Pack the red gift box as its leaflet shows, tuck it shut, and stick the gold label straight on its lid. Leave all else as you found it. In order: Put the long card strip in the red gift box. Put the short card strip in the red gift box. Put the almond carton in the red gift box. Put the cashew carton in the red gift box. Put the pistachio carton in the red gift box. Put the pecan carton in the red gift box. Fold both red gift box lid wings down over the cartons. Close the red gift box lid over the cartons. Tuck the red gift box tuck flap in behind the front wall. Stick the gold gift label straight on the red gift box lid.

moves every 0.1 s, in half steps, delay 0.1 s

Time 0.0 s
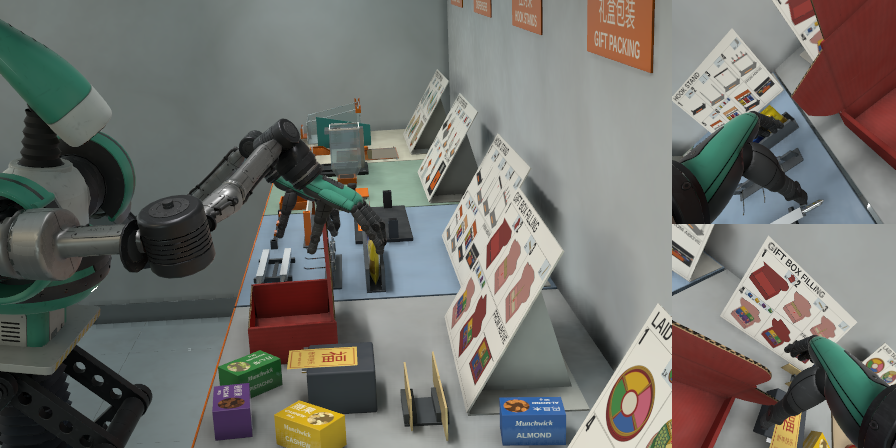C515 R496619643500600500600500496096t515488623i521606624m504606625r487607622l472604602e439588566 L475638739501600500400501504096t515512623i521394624m504394625r487393622l472396602e385641747

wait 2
R500500500i501500500r500489501l500498501
Ri502500500m501500500r500458494l502476507 L500500500
Ri502500500m502500500r502437467l506446496
Rm502500500r503451448l507440468
Rl505463455
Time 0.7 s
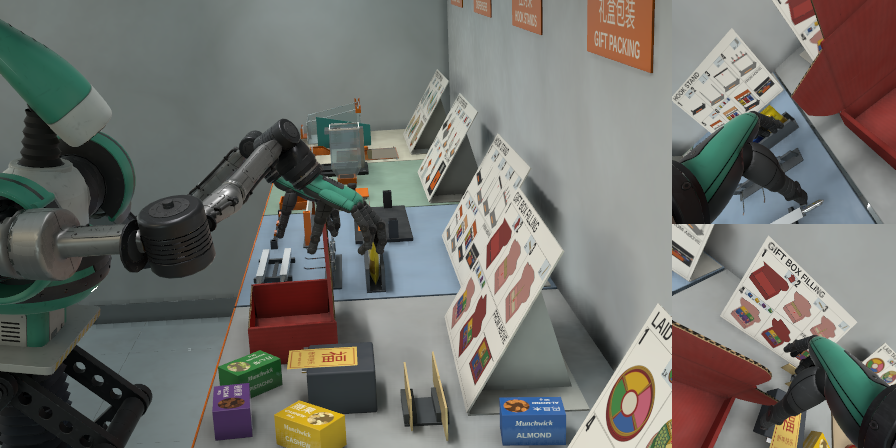C515 R497619643500600500600500496096t515488623i523605624m505606625r488561612l474575609e439588566 L475638740501600500400501504096t515512623i521394624m504394625r487393622l472396602e385641747

Rl501490466
Rl500500486
Ri500498501r500500495l500501494
R507494499503500497500t500506501i500491501m500494500 L496494505
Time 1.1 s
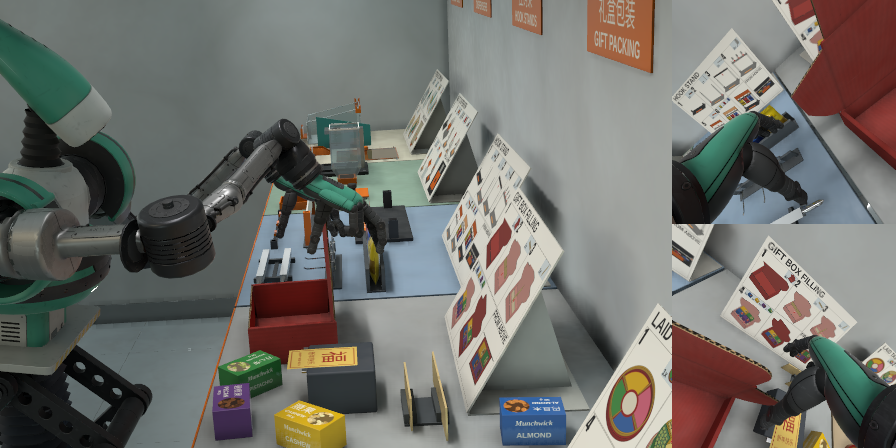C515 R497619643500600500600500496096t515488623i523606624m506606625r490540571l478538563e439588566 L475638739501600500400501504096t515512623i521394624m504394625r487393622l472396602e385641747

R520484500508502491500t500511501i500486501m500488500 L493488512
R541468500517502481500t500512501i501488500m500488500 L485476526
R565452501523504471500t500513500i501490500m500488500 L478464543
R579440499531504463500t500512500i500489500m500488500 L472454556
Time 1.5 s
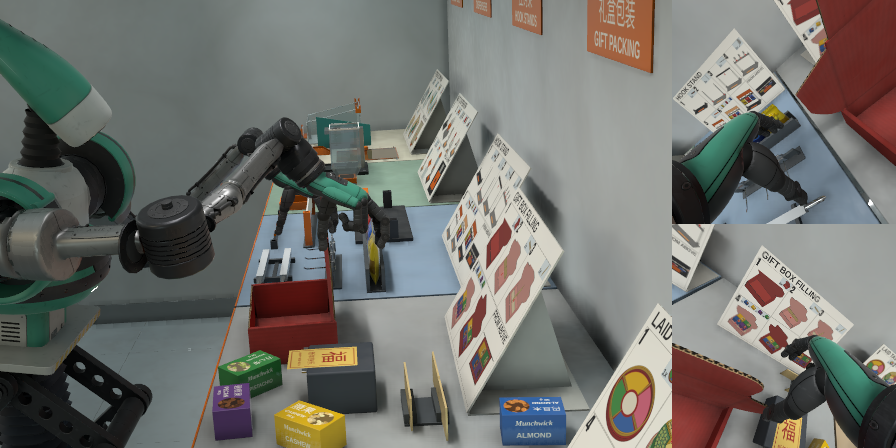C515 R501616643506600505600494495080t515498624i523592626m506595625r490540566l479539560e439588565 L474636742501600500400501504096t515512623i521394624m504394625r487393622l472396602e384640748

R583432498535502458500t500513500i500489500m500488500 L471452559499500502500
R580426495536500457500t500512500i500489500m500488500 L475460548
R577420491536500456500t500511500i500490500m500488500 L482472532e496480516
R570412488538496455500t500509500i500494500m500495500 L491486516e493486512
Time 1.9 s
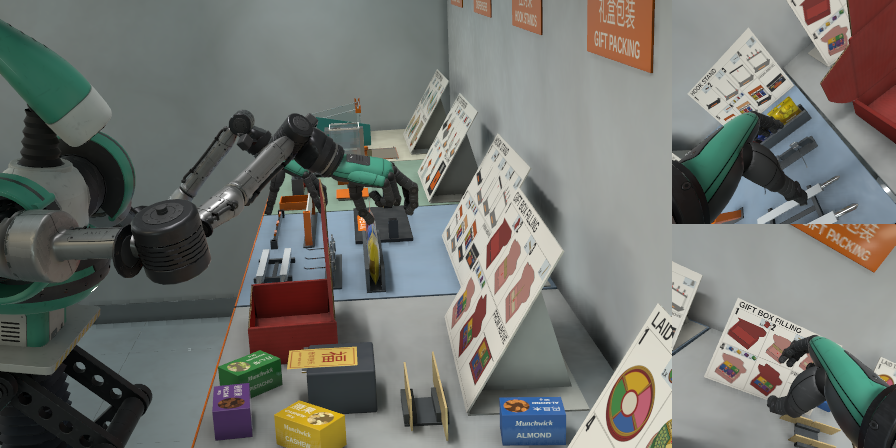C515 R518603644532591526595470490051t515514624i524578626m506580625r490540566l479539560e438589561 L468627753500600500400500504096t515512623i521394624m504394625r487393622l472396602e384636751

R561406489540492456500t500502500i500496500m500495500 Le494492508
R549402488543486455500t500503500i500499500
R539396486545482454500i500497499m500497499l500500499 L500498500
R523394488549474456500t500507499i499496499m500496499r500500498l500500498
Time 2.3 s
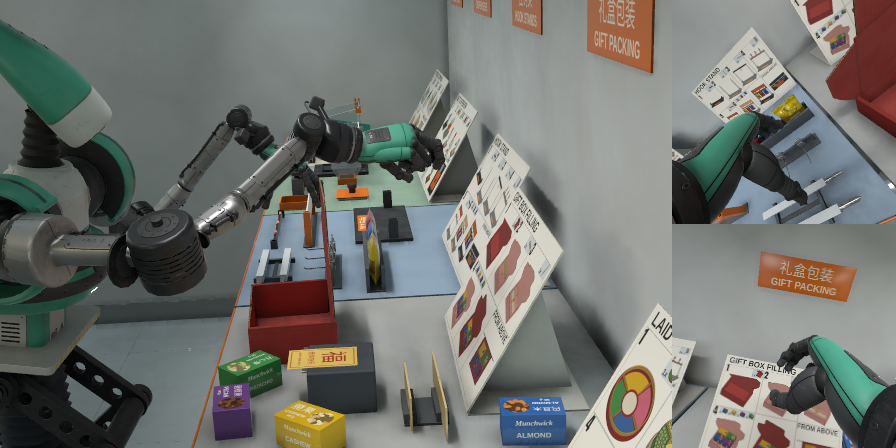C515 R532584643553568550583447483036t515520624i524571626m506572625r490540566l479539560e437592558 L467625755500600500400500504096t515512623i521394624m504394625r487393622l472396602e383635753

R505392487554466460500t500501500i500501500m501500500r500501500l501500500
R482398490560456467500t500499500e493546495
R462404488564448473500r500500501l500500501e493538495
R446410484567442481500
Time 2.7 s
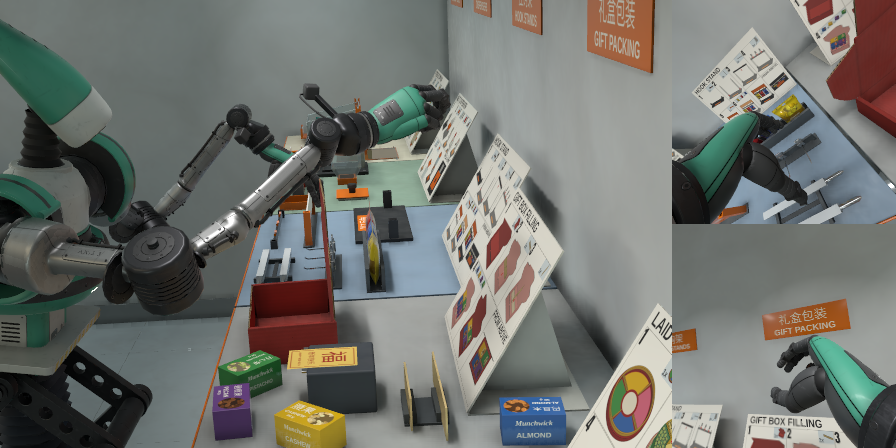C515 R534562642552530580572434479032t515524624i524571625m507571625r490540566l479539559e435598555 L467625755500600500400500504096t515512623i521394624m504394625r487393622l472396602e383634753

R435416475568438488500m499500500
R429424463568436494500
R427432456567434500500
R432438450566432502500
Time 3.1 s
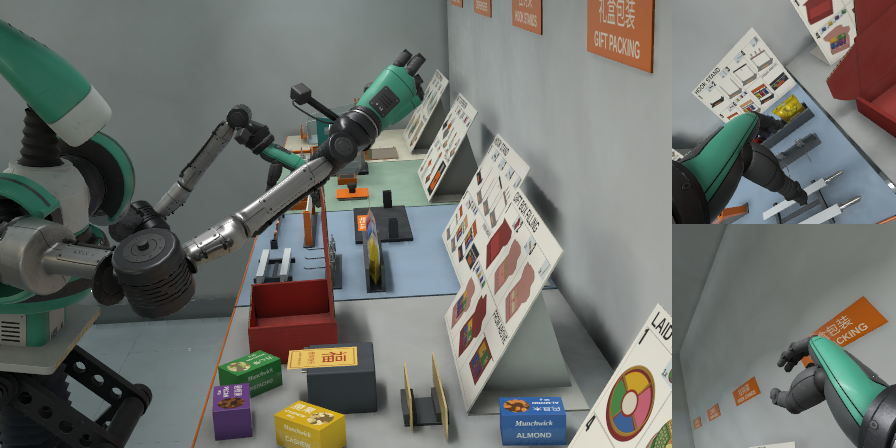C515 R520543638515484598575437478034t515523624i524572625m506571625r490540566l478539560e433596550 L467625755500600500400500504096t515512623i521394624m504394625r487393622l472396602e383634753

R438444441566432504500
R445450429568434505500 L500500500
R450454418567434507500
R460464409567436507500
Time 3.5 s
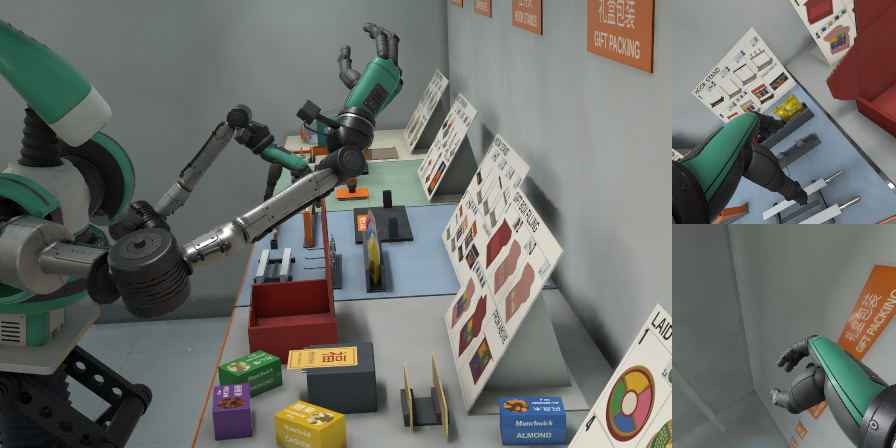C515 R506530626475443578584447488034t515523624i524572625m506571625r490540566l478539560e432596549 L467625755500600500400500504096t515512623i521394624m504394625r487393622l472396602e383634753

R469472404568436505500
R481486401569438505500
R493498397569440505500
R505514396569444505500
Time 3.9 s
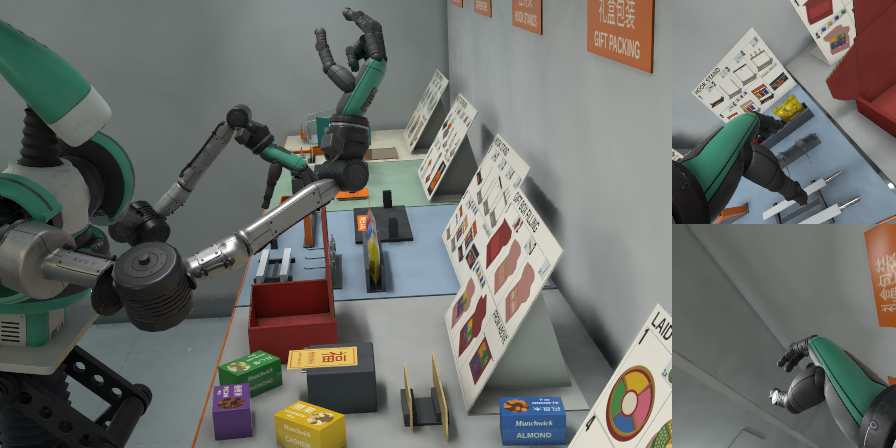C515 R499523605455416529588453502034t515523624i524572625m506571625r490540566l478539560e433602551 L467625755500600500400500504096t515512623i521394624m504394625r487393622l472396602e383634753

R514526400568446503500
R521538405568448503500
R526544409568448503500
R530556419568452503500
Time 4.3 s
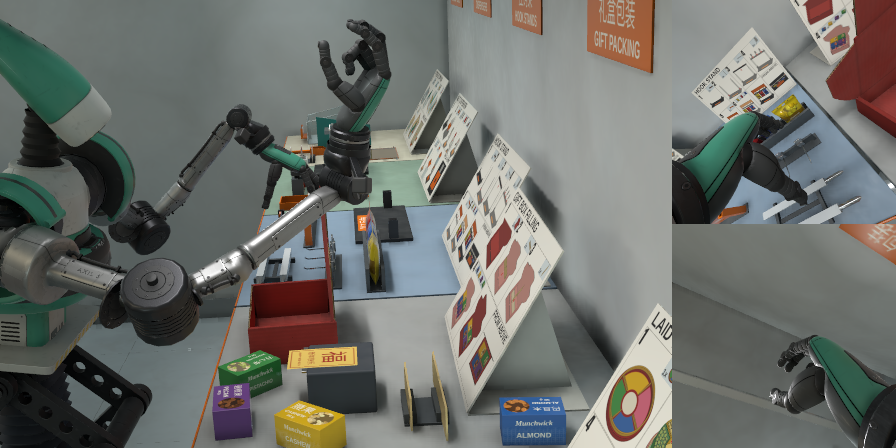C515 R501527582457414471587452513034t515523624i524572625m506571625r490540566l478539560e433609555 L467625755500600500400500504096t515512623i521394624m504394625r487393622l472396602e383634753

R536570430568456503500
R541580444568460505500
R543584451568462505500
R540588463565464506500
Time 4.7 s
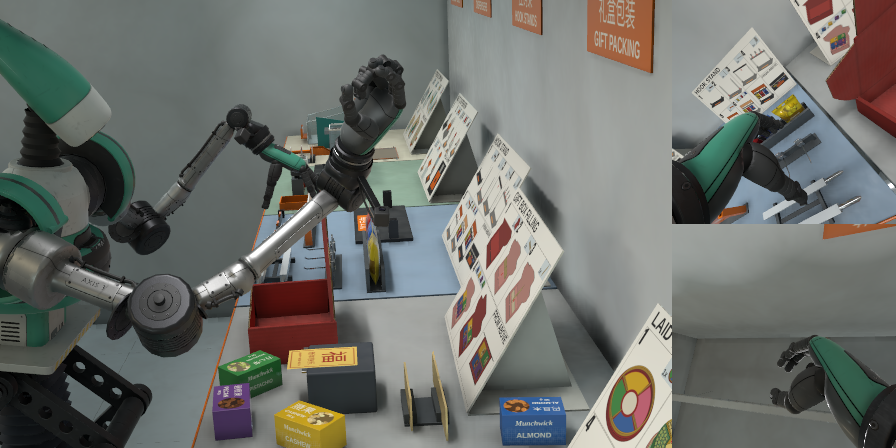C515 R509541566475438426584447516034t515523624i524572625m506571625r490540566l478539560e433617561 L467625755500600500400500504096t515512623i521394624m504394625r487393622l472396602e383634753

R541596476565466506500
R540600487565468506500
R538600492563470505500e497518523
R533598505562474507500e500508506
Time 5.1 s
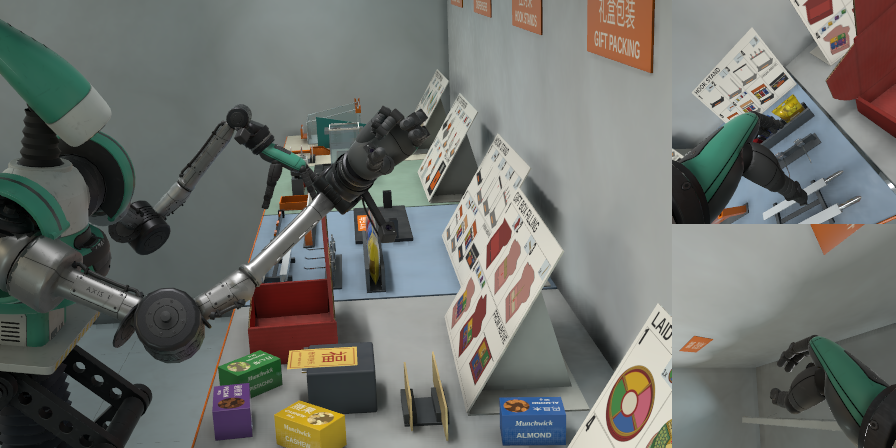C515 R518562559497477403583445511034t515523624i524572625m506571625r490540566l478539560e432623569 L467625755500600500400500504096t515512623i521394624m504394625r487393622l472396602e383634753

R528598521559476510500e501498498
R525598534558478512500e503496499
R522596535558478512500e501498498
R517596542558480512500e499502502
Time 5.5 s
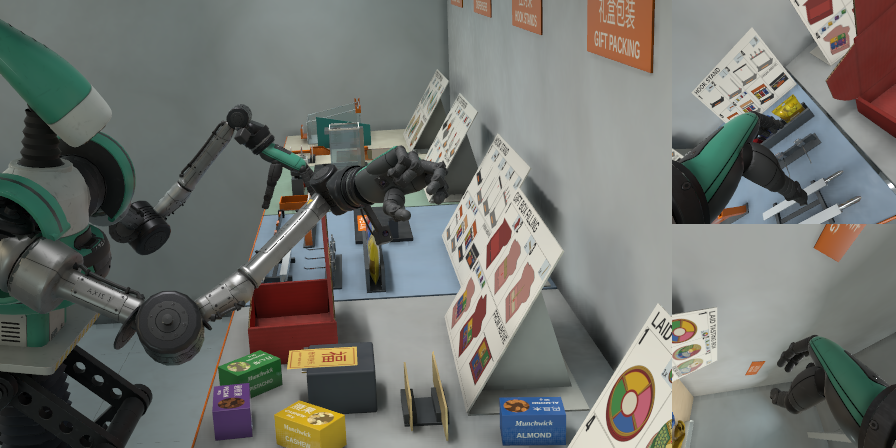C515 R525583562514518403585447502034t515523624i524572625m506571625r490540566l478539560e432624569 L467625755500600500400500504096t515512623i521394624m504394625r487393622l472396602e383634753

R511590550557482513500e498502504
R504584562557482515500e500502506
R498582571554482516500e501504507
R497578575553484518500e500504504
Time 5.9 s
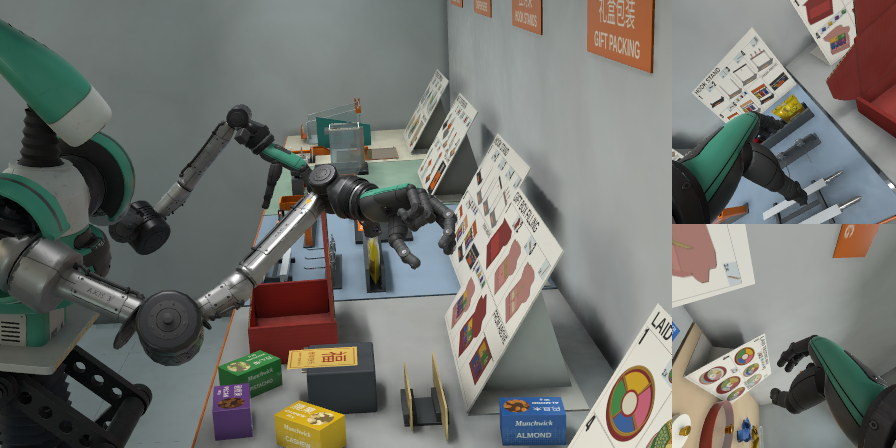C515 R528604573522556420590456494034t515523624i524572625m506571625r490540566l478539560e432624570 L467625755500600500400500504096t515512623i521394624m504394625r487393622l472396602e383634753

R495578574553484518500e498504504
R490570576553484518500e498502499
R478558584550486521500e500494494
R467548588549486523500e502492494
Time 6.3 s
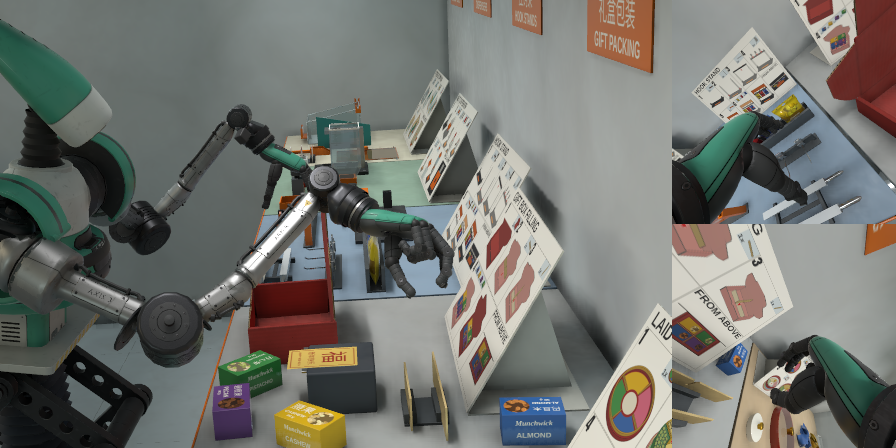C515 R526621589521583448595470491034t515523624i524572625m506571625r490540566l478539560e432625571 L467625755500600500400500504096t515512623i521394624m504394625r487393622l472396602e383634753

R463542593548486525500e502494496
R464542591546486524500e499500502
R465540587544486523500e499504502
R471532573538488518500e498504499
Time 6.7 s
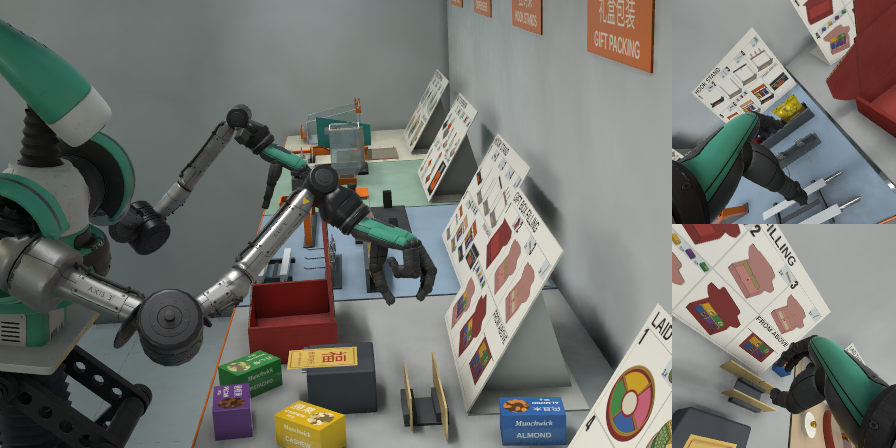C515 R519631609510597479599489494034t515523624i524572625m506571625r490540566l478539560e432624570 L467625755500600500400500504096t515512623i521394624m504394625r487393622l472396602e383634753

R479522550527492514500e500500494
R488510528516496509500e500496494
R495504511507498503500
hold
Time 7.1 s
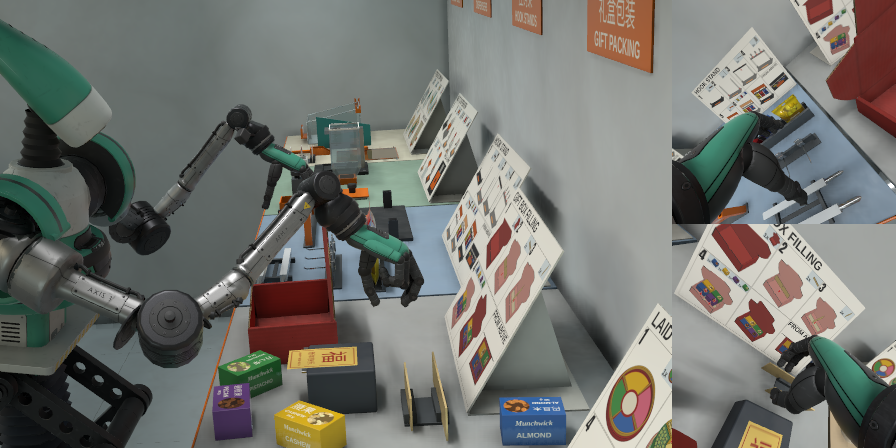C515 R514636621500600499600500498034t515523624i524572625m506571625r490540566l478539560e432624569 L467625755500600500400500504096t515512623i521394624m504394625r487393622l472396602e383635753

hold
hold
hold
L500496500
R500502500e496494500 L500490500e498492499
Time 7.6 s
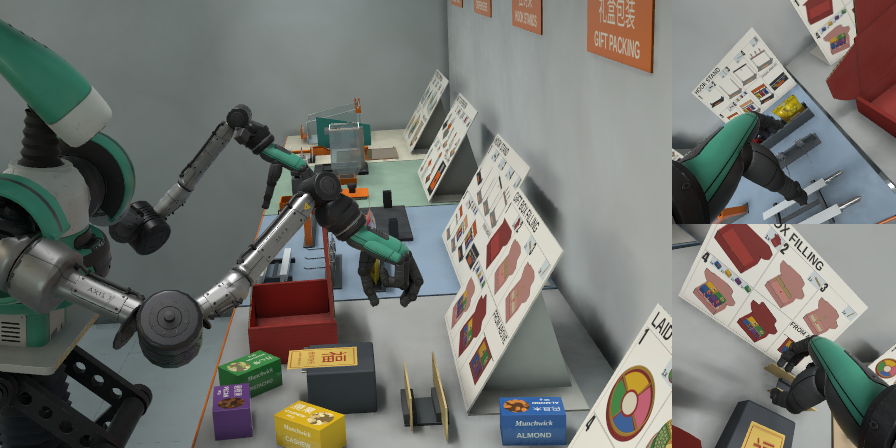C515 R514636621500600500600500499034t515523624i524572625m506571625r490540566l478539560e432624569 L467625755500600500400500504096t515512623i521394624m504394625r487393622l472396602e383634753

Re494488500 L498484499e498486499
Re489484500 L498480499e496480498
Re489484500 L498478499e496476498
Re487478501 L500472500e496470500
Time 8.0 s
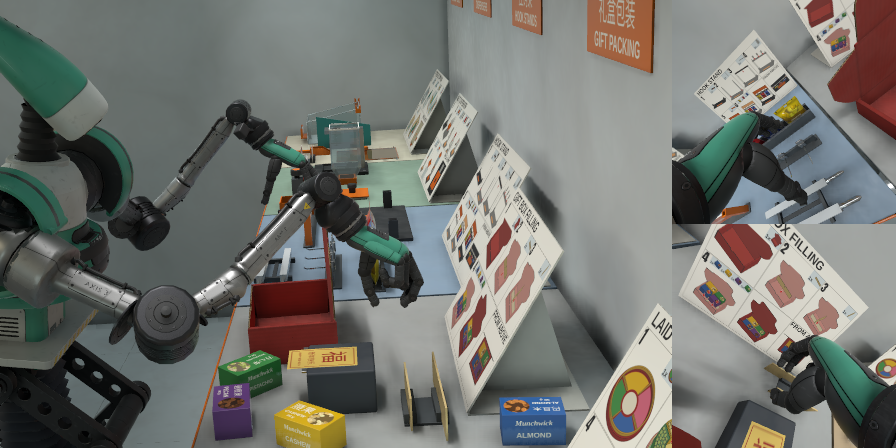C515 R514636621500600500600500499034t515523624i524572625m506571625r490540566l478539560e431623569 L467622755500600500400500504096t515512623i521394624m504394625r487393622l472396602e383632753

R501502498e485476500 L500466500e494464500
Re484472502 L500464500e494462500
Re482470501 L498460499e494458500
Re481468503 L498458499e494456500
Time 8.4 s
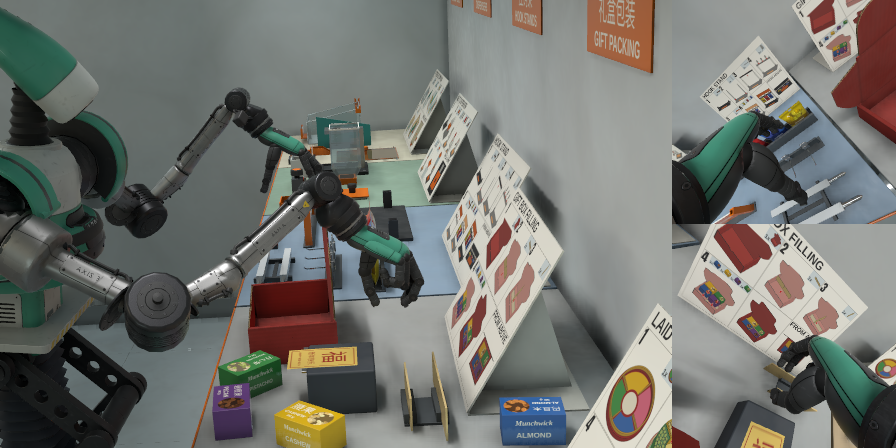C515 R514636621500600500600500499034t515523624i524572625m506571625r490540566l478539560e428618569 L467615755500600500400500504096t515512623i521394624m504394625r487393622l472396602e382625753

Re481466503 L499456502e494452500
Re483464504 L500456500e494452500
Re483464504 L500454500e494450500
Re484464506 L500452500e496450500
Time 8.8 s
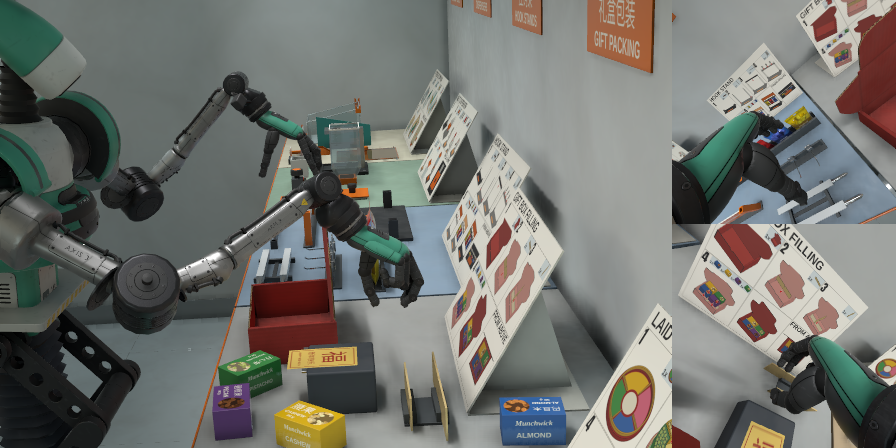C515 R514637621500600500600500499034t515523624i524572625m506571625r490540566l478539560e425611570 L467606755500600500400500504096t515512623i521394624m504394625r487393622l472396602e381615753

Re484464506 L500452500e496450500
Re486464507 L501454498e496452500
Re487462505 L500456500e496452500
Re489462506 L500456500e494454500
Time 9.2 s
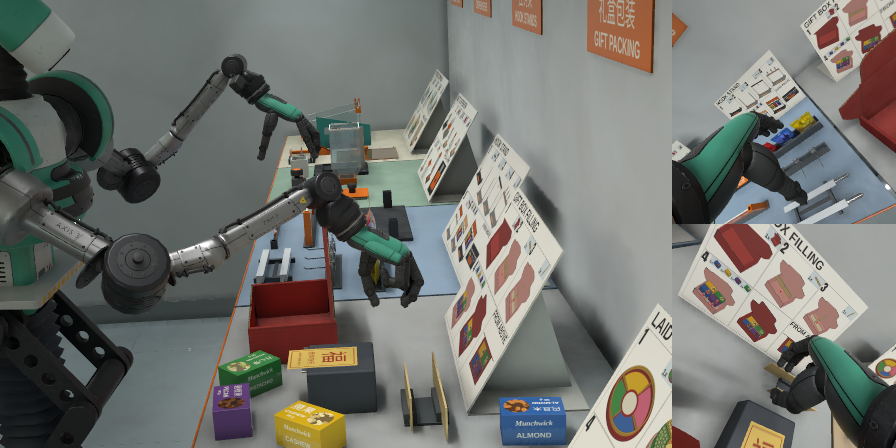C515 R514637621500600500600500499034t515523624i524572625m506571625r490540566l478539560e421603571 L467596755500600500400500504096t515512623i521394624m504394625r487393622l472396602e381605753

Re488462508 L500460500e494456500
Re490466509 L500462500e496458500
R500498500e492470508 L500466500e496464498
Re493474506 L500470500e498468499
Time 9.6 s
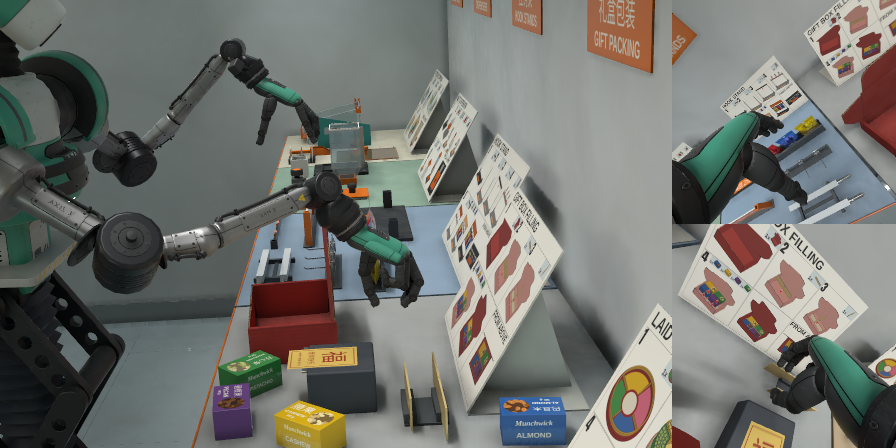C515 R514636621500600500600500499034t515523624i524572625m506571625r490540566l478539560e419596573 L467588755500600500400500504096t515512623i521394624m504394625r487393622l472396602e380595753

Re496478505 L500474500e497472501
Re496482505 L500478500e497476501
L500482500e500482500
R500496500 L501486498e500488500
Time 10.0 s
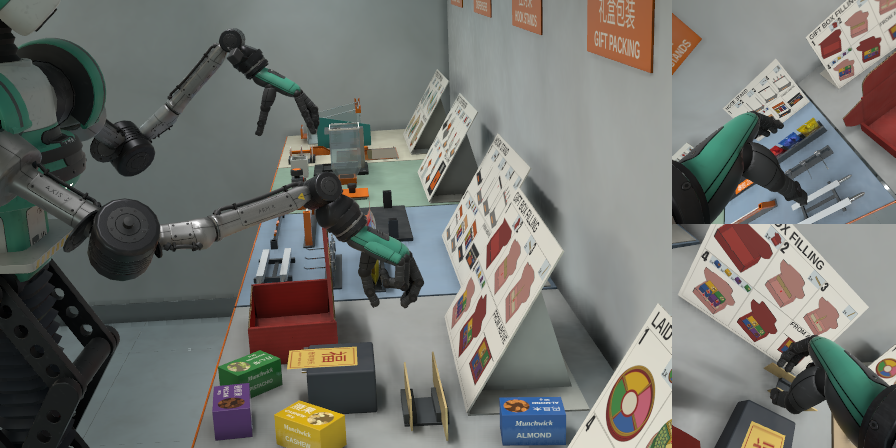C515 R514637621500600500600500499034t515523624i524572625m506571625r490540566l478539560e418591574 L467583755500600500400500504096t515512623i521394624m504394625r487393622l472396602e379589753

hold
hold
hold
R499498497
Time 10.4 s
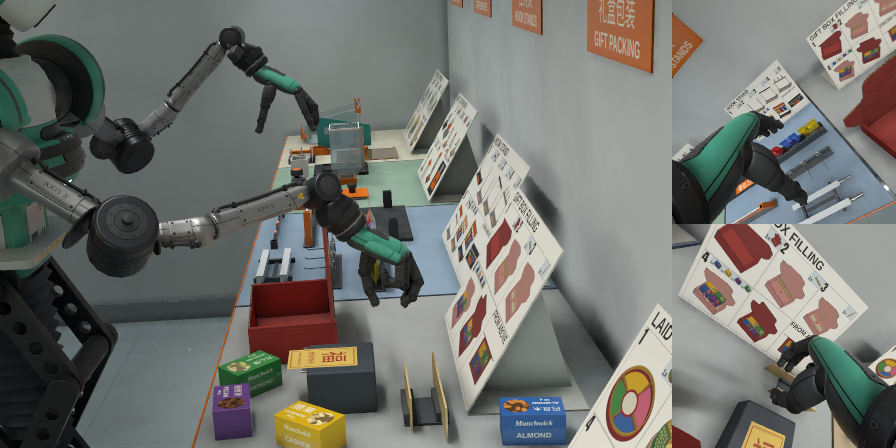C515 R514637621500600500600500499034t515523624i524572625m506571625r490540566l478539560e418590574 L467582755500600500400500504096t515512623i521394624m504394625r487393622l472396602e379588753

R500496496 B500499502
R497498492500502500500 B501499504
R495498491 B502498506
R494500489500504500500 L500498500 B502498507
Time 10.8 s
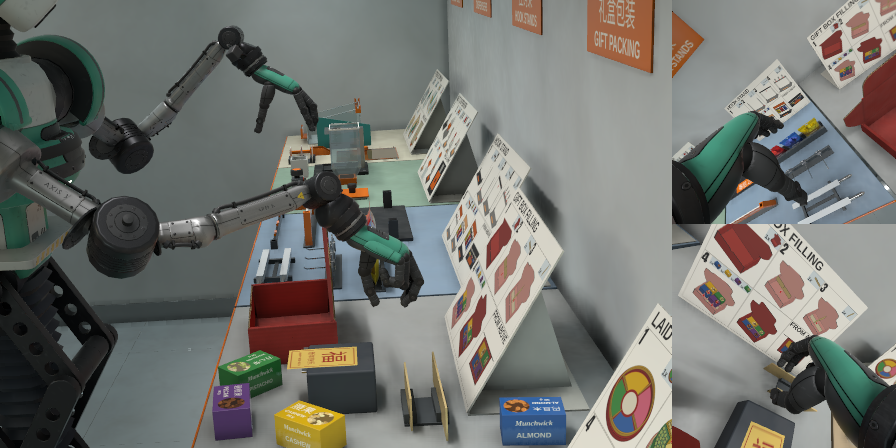C515 R514636621500600500600500499034t515523624i524572625m506571625r490540566l478539560e418590574 L466582755500600500400500503096t515512623i521394624m504394625r487393622l472396602e379588753

R495498487500504500500 B502497509
R491498481500506500500 B503496511
R489496480500506500500 B504495513
R488500477500506500500 B504495515
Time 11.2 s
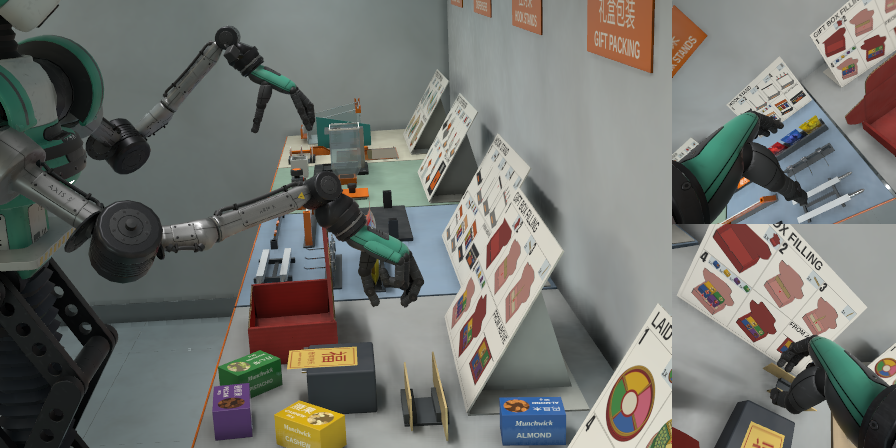C515 R514636621500600500600500498034t515523624i524572625m506571625r490540566l478539560e419591571 L464582757500600500400500501096t515512623i521394624m504394625r487393622l472396602e377588752

R487500476499506502500 B504495516
R485500475499506502500 B504494518
R485498472500508500500 B505493519
R484498469500508500500 B505493520
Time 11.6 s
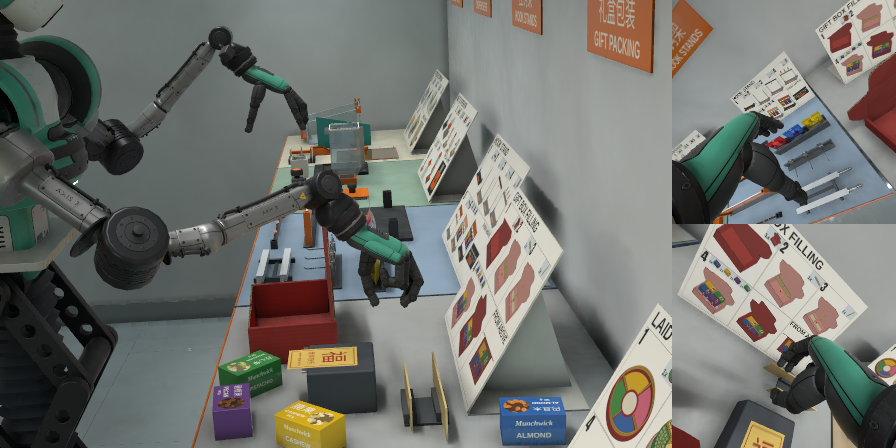C515 R514636621500600500600500499034t515523624i524572625m506571625r490540566l478539560e422593568 L460582759500600500400500496096t515512623i521394624m504394625r487393622l472396602e374588751

R484500466500510500500 B506492521
R483500465500510500500 B506492523
R480500466500510500500 B506492524
R482500464499510502500 B506492525
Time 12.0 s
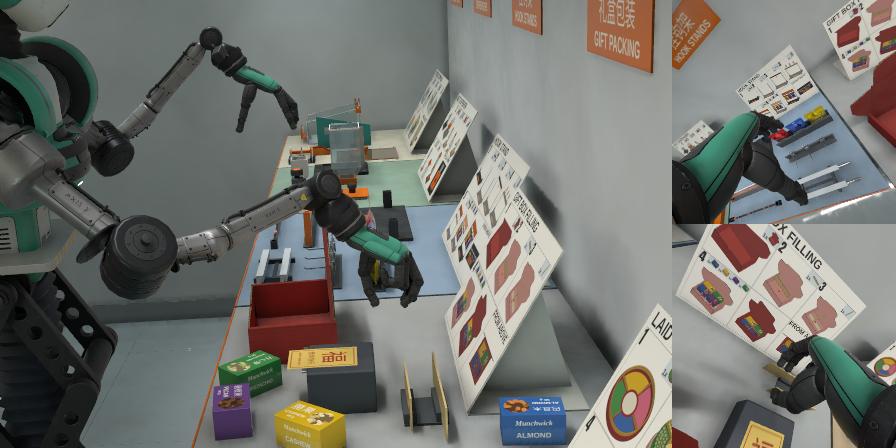C515 R514636620500600500600500498034t515523624i524572625m506571625r490540566l478539560e425595564 L455582762500600500401500490096t515512623i521394624m504394625r487393622l472396602e369588748

R480498464499510502500 B506491525
R479498463500510500500 B507491526
R481500461500510500500 B507491526
R480500462500510500500e485500465 B507491526
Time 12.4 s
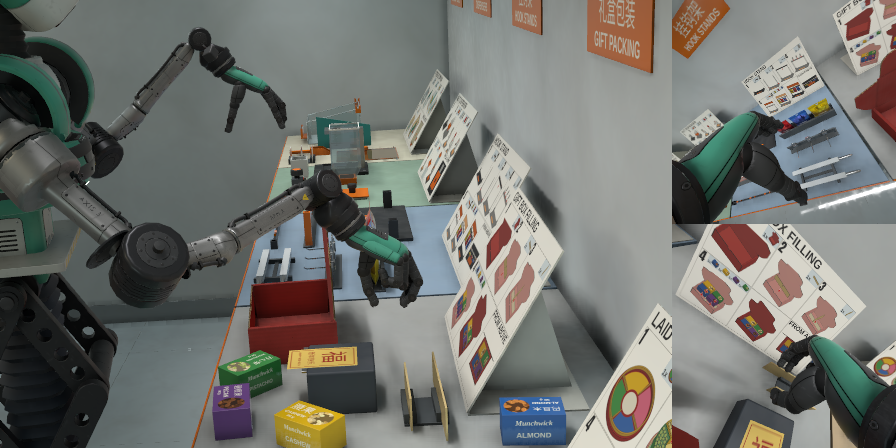C515 R513636620500600500600500498034t515523624i524572625m506571625r490540566l478539560e430597559 L448582765500600500402500483096t515512623i521394624m504394625r487393622l472396602e364588746

R481500462499510502500 B507491526
R479498462500510500500 B507491526
R477500464500510500500 B507491526
R479500462502512501500 B506491525
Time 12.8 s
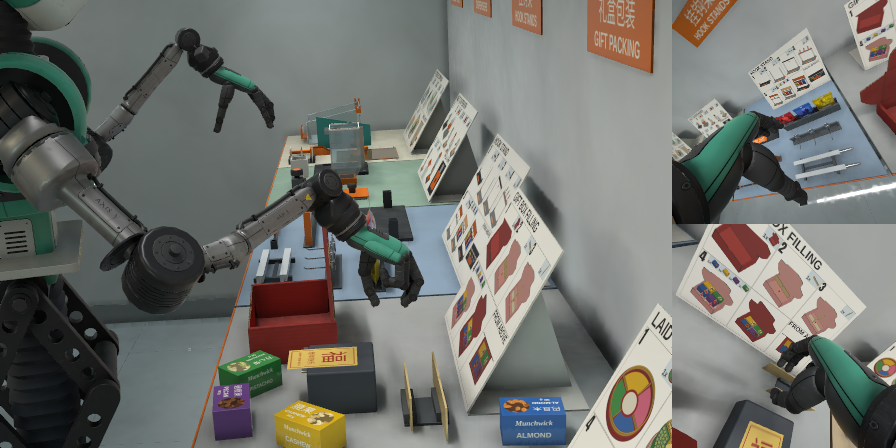C515 R514636620500600500600500498034t515523624i524572625m506571625r490540566l478539560e435597554 L442582768500600500403500475096t515512623i521394624m504394625r487393622l472396602e359588742

R481498463499510502500 B506492525
R482500466499510502500 B506492524
R481500467500510500500 B506492524
R482500470500510500500 B506492523
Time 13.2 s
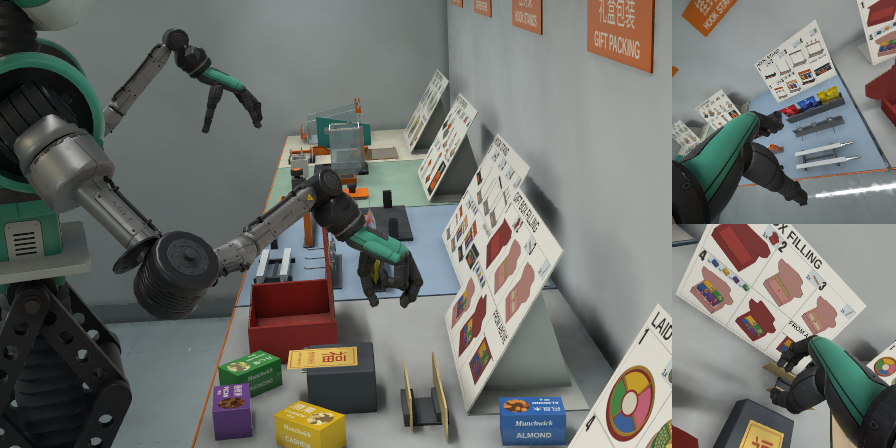C515 R513636620500600500600500498034t515523624i524572625m506571625r490540566l478539560e440598550 L435582770500600500405500469096t515512623i521394624m504394625r487393622l472396602e354588738

R484500468500508500500 B506493522
R484498470500508500500 B506493520
R485500473499508501500 B505493519
R485500476499508501500 B504494517
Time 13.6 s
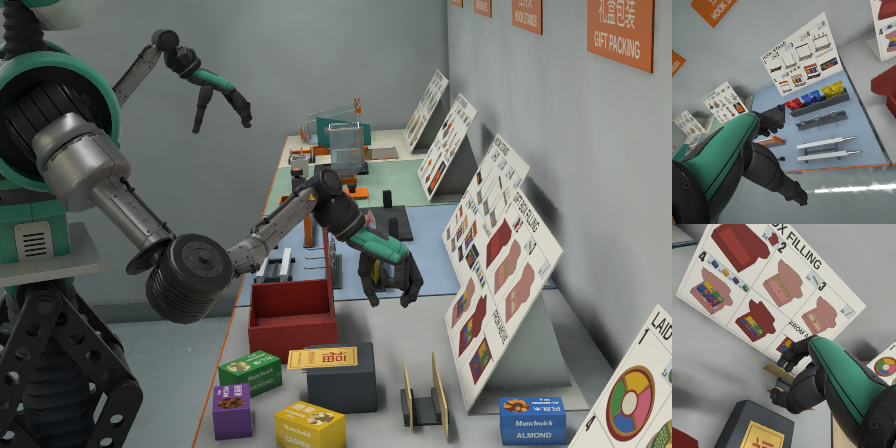C515 R514636620500600500600500497034t515523624i524572625m506571625r490540566l478539560e445598547 L429582771500600500407500463096t515512623i521394624m504394625r487393622l472396602e350588735

R487500477500506500500 B504495516
R488498478500506500500 B504495514
R490498482 B503495513
R493500485500504500500 B502496511
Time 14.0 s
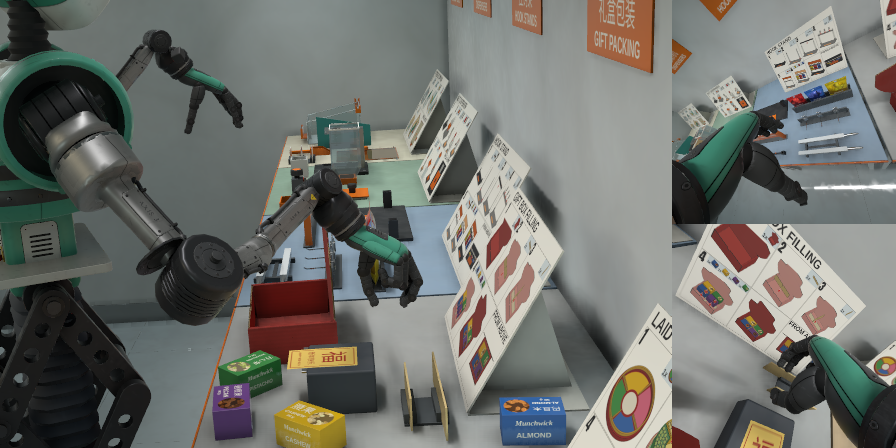C515 R513636620500600500600500497034t515523624i524572625m506571625r490540566l478539560e449598545 L425582772500600500409500459096t515512623i521394624m504394625r487393622l472396602e347588732

R492500488500504500500 B502497509
R494500490 B502498507
R496500493 B502498505
B501499503
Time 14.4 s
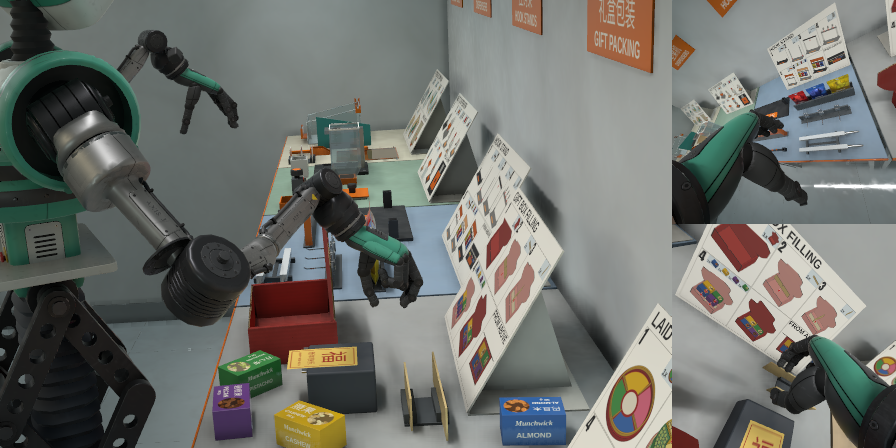C515 R513636620500600500600500498034t515523624i524572625m506571625r490540566l478539560e451598544 L422582772500600500410500457096t515512623i521394624m504394625r487393622l472396602e346588730

R499498498500502500500
hold
hold
hold
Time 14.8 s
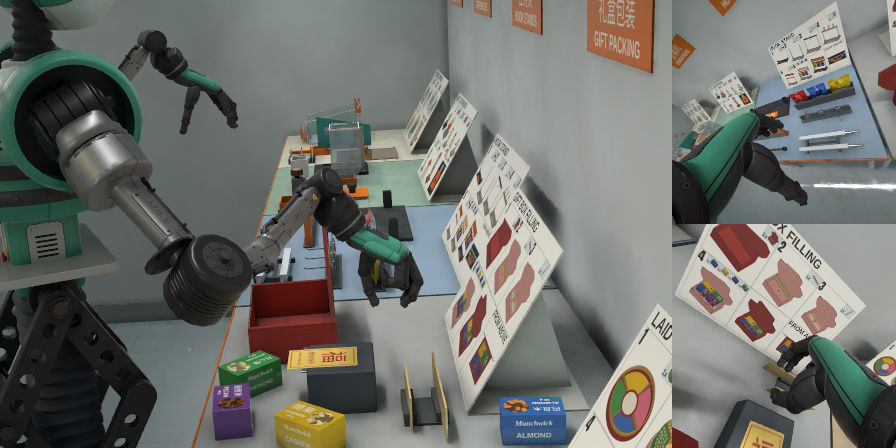C515 R513636620500600500600500497034t515523624i524572625m506571625r490540566l478539560e452598543 L422582772500600500410500457096t515512623i521394624m504394625r487393622l472396602e345588730

hold
R502500499
R507504492
R515512483500498500500
R530522468
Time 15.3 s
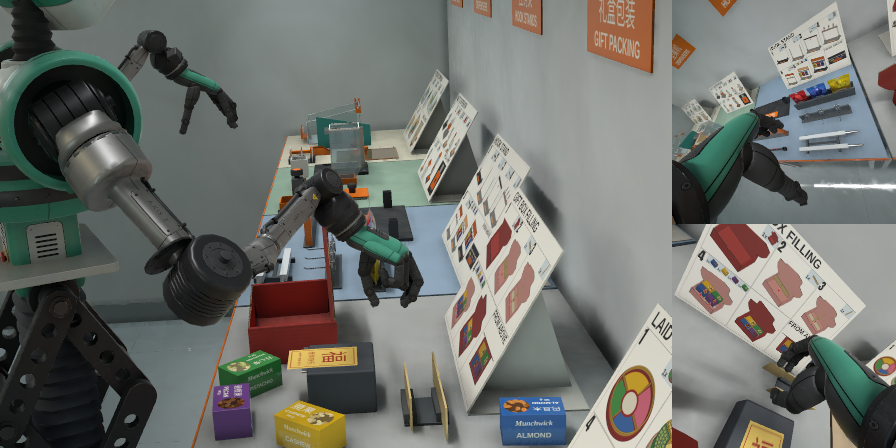C515 R514636620500600500600500497034t515523624i524572625m506571625r490540566l478539560e452598543 L422582772500600500410500457096t515512623i521394624m504394625r487393622l472396602e345588730

R545532453500496500500
R553540442
R556546439500496500500
R553546442502496499500
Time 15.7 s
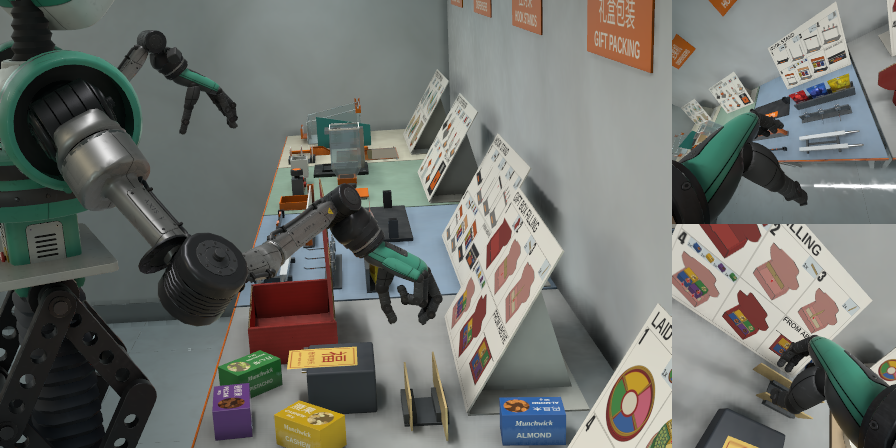C515 R522643611500600500600500499034t515523624i524572625m506571625r490540566l478539560e451596539 L422582772500600500410500457096t515512623i521394624m504394625r487393622l472396602e345588730

R545546451
R529536466502498499500
R516524482
R507512492
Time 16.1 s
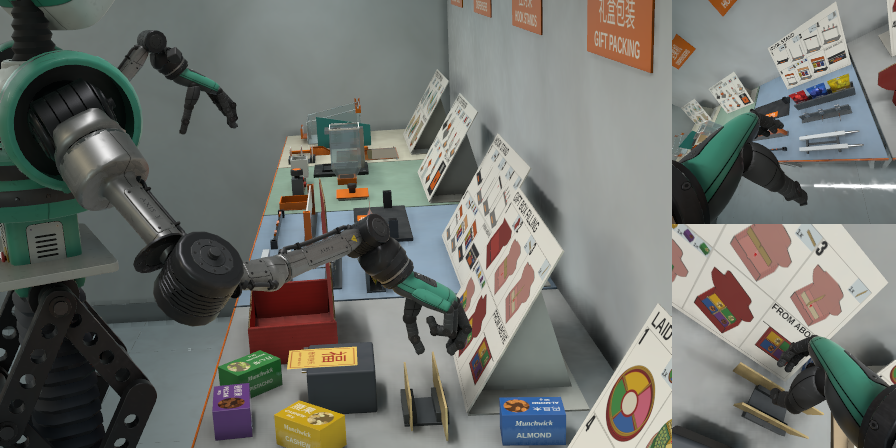C515 R531652601500600500600500502034t515523624i524572625m506571625r490540566l478539560e450595536 L422582772500600500410500457096t515512623i521394624m504394625r487393622l472396602e345588730

hold
hold
hold
hold
R500506500t500505500i500495500m500495500
